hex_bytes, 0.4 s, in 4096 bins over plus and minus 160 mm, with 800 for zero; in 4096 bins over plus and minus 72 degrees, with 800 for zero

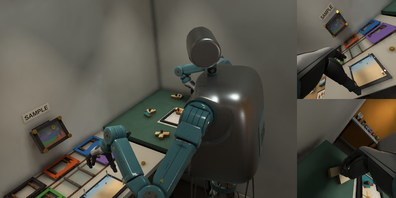R 228 882 1720, 1 100 0, 71 -1 -70, 7, tips 15 35 125, 23 57 125, 7 57 126. L -277 779 973, 0 100 0, 90 0 -44, 96, tips 15 12 123, 21 -106 124, 4 -106 125. Base. Camera 1787, -5 44 90, 99 11 0

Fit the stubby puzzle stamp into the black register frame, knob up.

802804756800800800F678008008008008008007F480D7FF800800800800800800000800800800800800800800800800800800800
